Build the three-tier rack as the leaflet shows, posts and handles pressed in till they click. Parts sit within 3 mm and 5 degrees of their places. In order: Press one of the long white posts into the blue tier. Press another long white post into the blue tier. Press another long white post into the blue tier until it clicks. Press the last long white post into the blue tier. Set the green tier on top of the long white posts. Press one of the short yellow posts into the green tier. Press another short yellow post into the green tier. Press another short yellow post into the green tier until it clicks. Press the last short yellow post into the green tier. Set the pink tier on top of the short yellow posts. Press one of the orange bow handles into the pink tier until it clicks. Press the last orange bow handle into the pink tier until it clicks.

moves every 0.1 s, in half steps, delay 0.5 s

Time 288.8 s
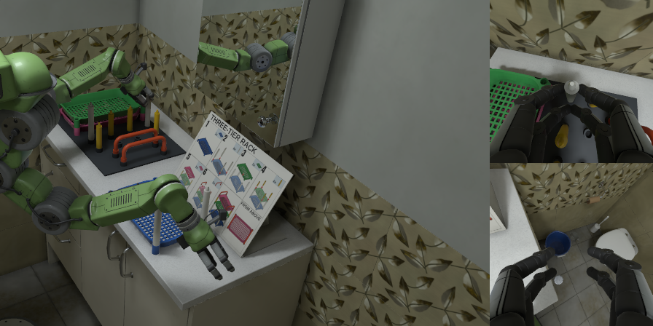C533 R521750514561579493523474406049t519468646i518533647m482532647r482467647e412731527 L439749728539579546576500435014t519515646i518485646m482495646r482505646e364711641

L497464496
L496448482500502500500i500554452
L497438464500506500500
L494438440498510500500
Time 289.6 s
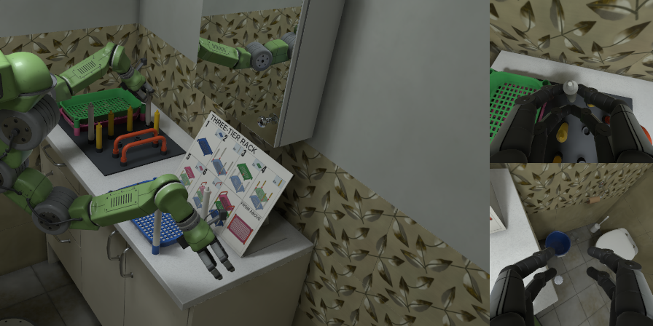C533 R521750515561579493523474406049t519468646i518533647m482532647r482467647e412731527 L439741725540579546575500434012t519513645i518485645m482496646r482504645e364710639

L501460404498514500500
L507468403498516502500
L510476400498516502500
L514486399498516500500
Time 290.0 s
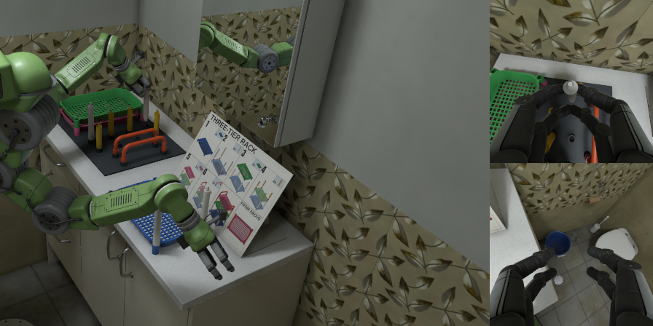C533 R521750514561579493523474406049t519468646i518533647m482532647r482467647e412731527 L438729709543580542570500428012t519513645i518485645m482496646r482504645e361712631

L518494398498518500500
L522504399498518500500
L525510401498518500500
L530520406500518500500
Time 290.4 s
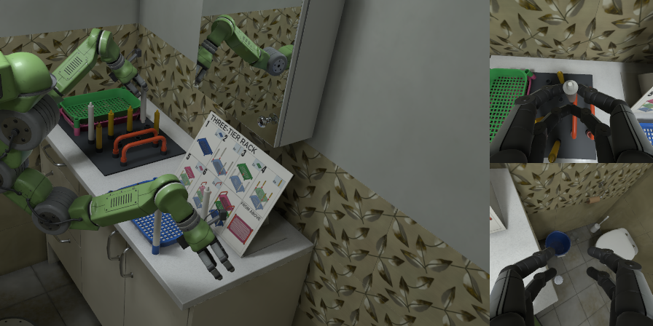C533 R521750514561579493523474406049t519468646i518533647m482532647r482467647e412731527 L439721688547580537562501421012t519513645i518485645m482496646r482504645e360714622

L535528411500518498500
L540538416500518498500t499462472i500554451
R496498501 L541546422500518498500
L539550431500516498500
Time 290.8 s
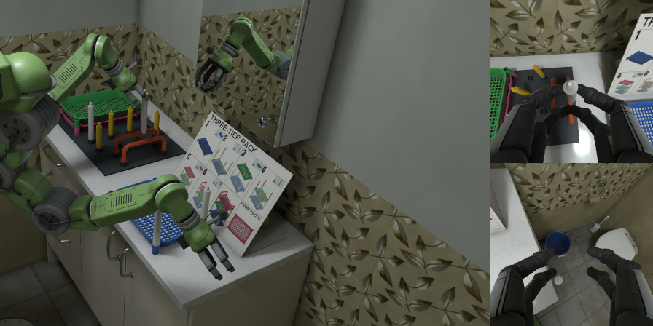C533 R521750514561579493523474406049t519468646i518533647m482532647r482467647e412731527 L444721667551580531551500414012t519513645i518485645m482496646r482504645e359717613

L533552444500512498500
L519546465500508498500
L507536484
L499520494500502498500
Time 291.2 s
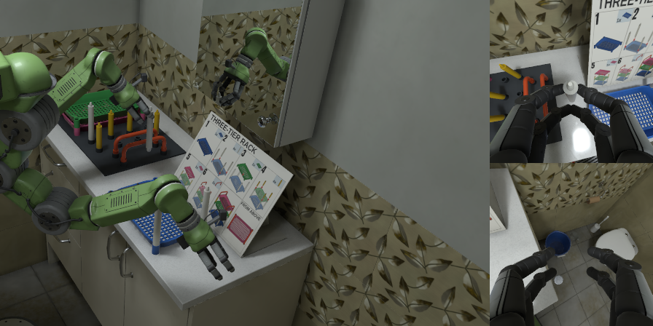C533 R521750514561579493523474406049t519468646i518533647m482532647r482467647e412731527 L452728648555580524540500408012t519513645i518485645m482496646r482504645e359721606

L496504499
hold
hold
L498504500502500500500
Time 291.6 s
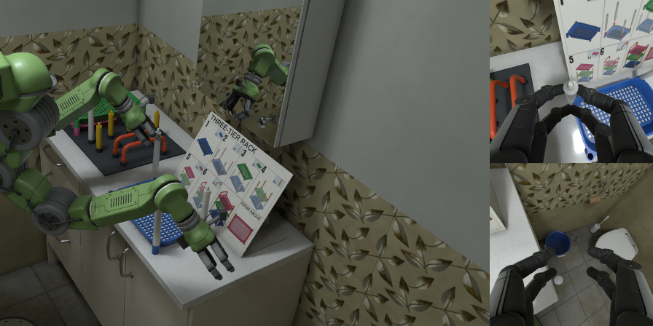C533 R521750515561579493523474406049t519468646i518533647m482532647r482467647e412731527 L459738637557580520533500406012t518513645i518485645m482496646r482504645e358725603

L500512500
L500516500502500500500
L500516500502500500500
L498518500
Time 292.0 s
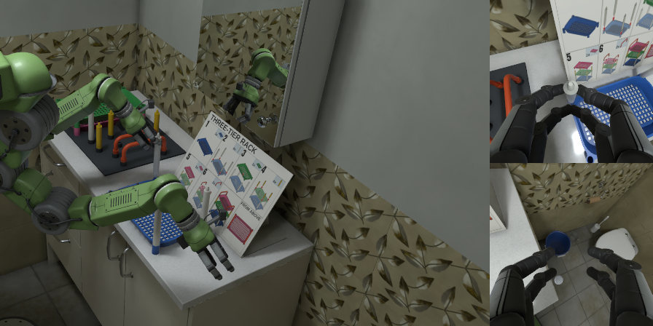C533 R521750515561579493523474406049t519468646i518533647m482532647r482467647e412731527 L459740637558579519532500405012t518513645i518485645m482496646r482504645e358726603

L496522501
L496524501
L498526498
L498526498
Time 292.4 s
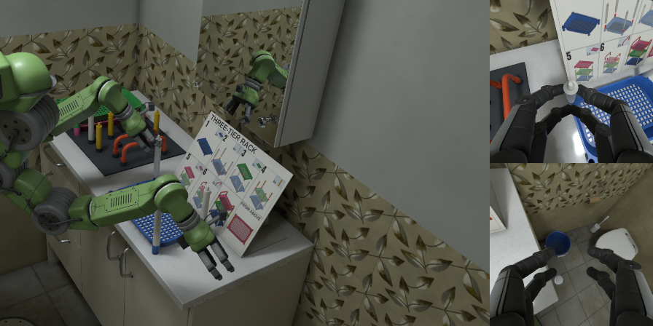C533 R521750515561579493523474406049t519468646i518533647m482532647r482467647e412731527 L459743637558579521532501405012t518513645i518485645m482496646r482504645e357727603

L496534499t500463474
L496536501
Lt500462472i500554453
L496534501
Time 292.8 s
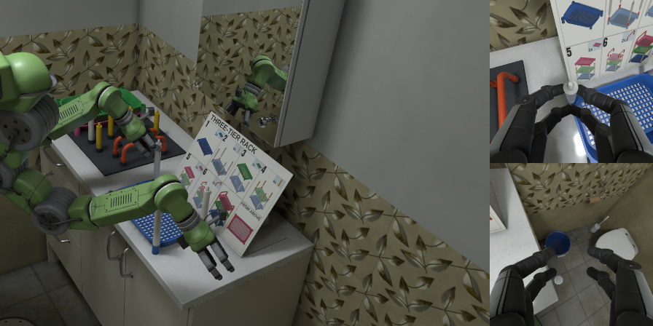C533 R521750515561579493523474406049t519468646i518533647m482532647r482467647e412731527 L460747637558579521532502405012t518513644i518485645m482496646r482504645e356729602

hold
hold
L498540498
L498546498
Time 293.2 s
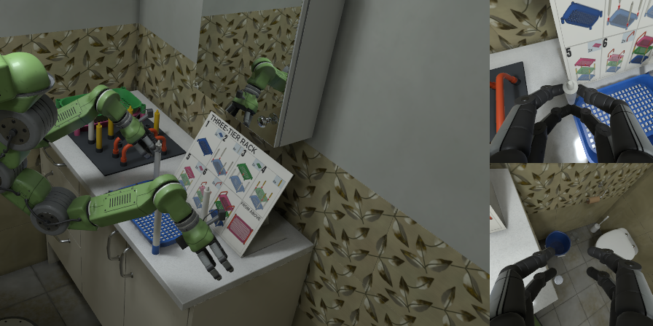C533 R521750514561579493523474406049t519468646i518533647m482532647r482467647e412731527 L459748637560577522532502405012t519512644i518485645m482496646r482504645e355730602

hold
hold
hold
L496530503
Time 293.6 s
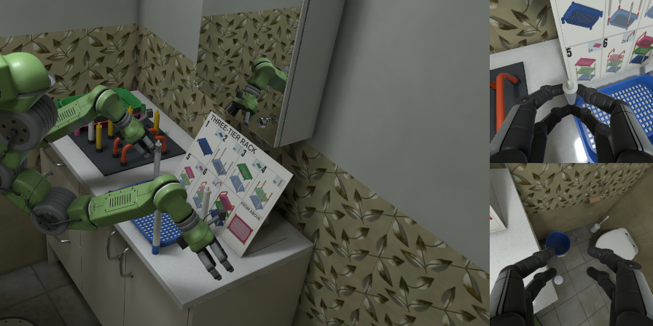C533 R521750514561579493523474406049t519468646i518533647m482532647r482467647e412731527 L459748637560577522532502405012t519512644i518484645m482496646r482504645e355730602

L496518503t499470481i500545469m500544462r500456463
L498508502t500489495i500519493m500518491r500482491
L498500500t501500500i500500501m500500501r500500501
L498498500t500501500i500499500m500499500r500501500
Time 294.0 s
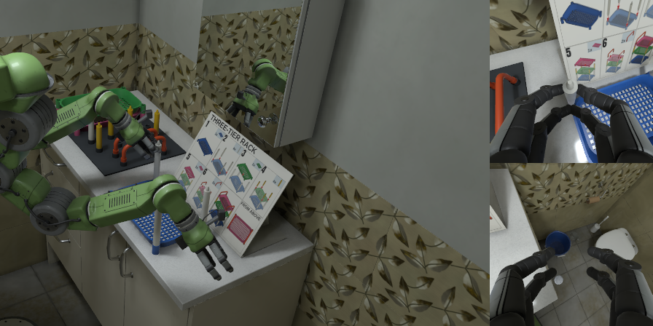C533 R521750514561579493523474406049t519468646i518533647m482532647r482467647e412731527 L459748637561576523532503405012t519512644i518484645m482496646r482504645e354730602

Li500499500m500499499r500501499
Lt500501500i500499500m500499499r500501499
Lt500505500i500495500m500494499r500506499
Lt500510501i500493500m500488500r500513500
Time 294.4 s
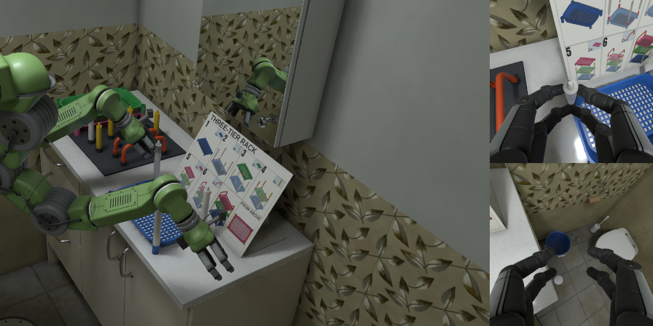C533 R521750514561579493523474406049t519468646i518533647m482532647r482467647e412731527 L459748637559578522532502405014t519514644i518484645m482495647r482505646e355729602

L494496499m500487500r500513500
L489484498t499503502i500498501r500510501
L479470498t499499501i500502500
L460458506498494500500t499497500i500503500
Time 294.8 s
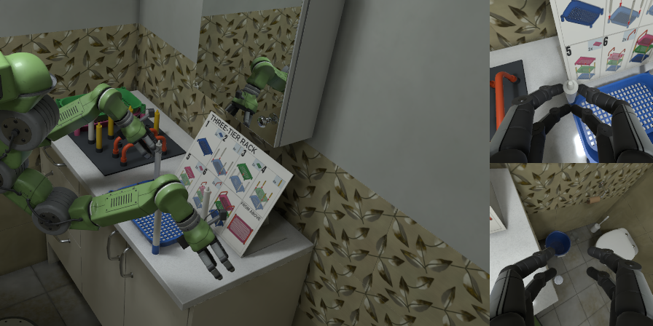C533 R521750515561579493523474406049t519468646i518533647m482532647r482467647e412731527 L459748637558579521532502405019t519516645i518481646m482492646r482507646e356729602

L441456520498490502500t500499500i500501500m500498500r500502500
L426464540497484505500r500501500
L419478555495480505500r500501500
L417484564495478505500
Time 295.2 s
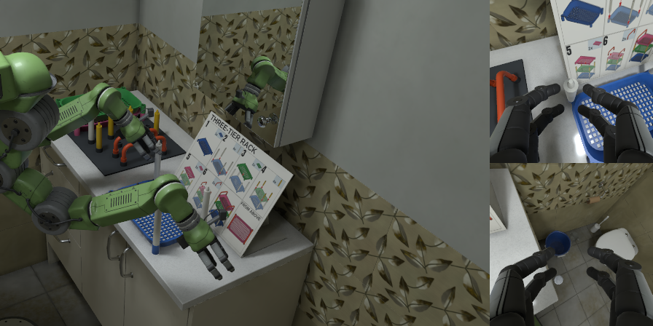C533 R521750515561579493523474406049t519468646i518533647m482532647r482467647e412731527 L458746637558579521532502405033t519524646i518475646m482479646r482521646e355728602

L417486564497478505500t500501500r500501500
L417486564497476505500
L417486564497476505500i500499500m500499500r500501500
L417486564499476504500
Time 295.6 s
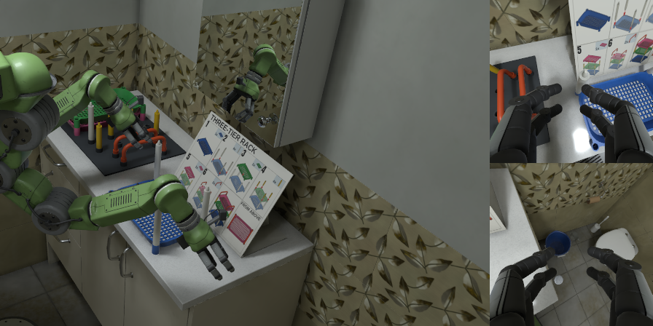C533 R521750514561579493523474406049t519468646i518533647m482532647r482467647e412731527 L445738643554580524540501408029t518523646i518477646m482477646r482522647e349727603

L417486562499476504500t500501500i500499500r500501500
L417488562498478502500
L417490564498478502500i500499500m500499500
L415494564500476502500
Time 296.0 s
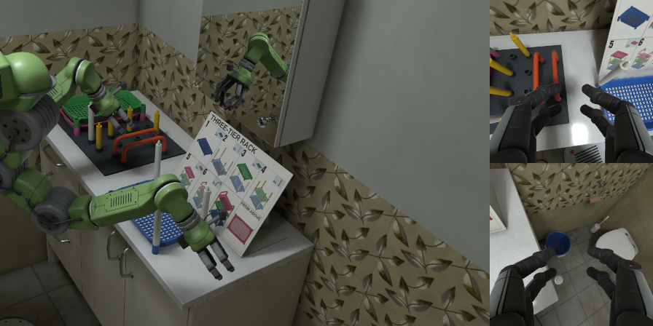C533 R521750515561579493523474406049t519468646i518533647m482532647r482467647e412731527 L428735657548583530555499416030t518524646i518477646m482477646r482523647e343727605

L417496562500476502500r500501500
L422498559500478502500
L431502553500480502500
L459514537502486502500
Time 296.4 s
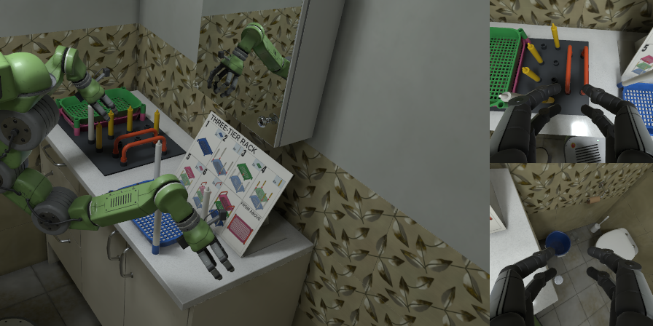C533 R521750515561579493523474406049t519468646i518533647m482532647r482467647e412731527 L409732672540584537569499428032t518524646i518476646m482476646r482524647e338726607

L486524519
L497518507
hold
hold
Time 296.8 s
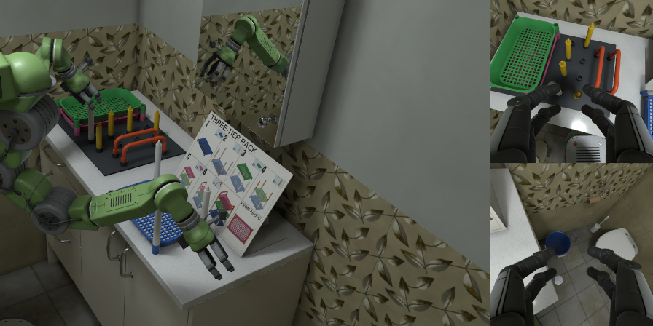C533 R521750515561579493523474406049t519468646i518533647m482532647r482467647e412731527 L394732684534584542579499438033t518524646i518476646m482475646r482525647e335726609

L498500498
L498502500r500499500
L500516502
L503532505
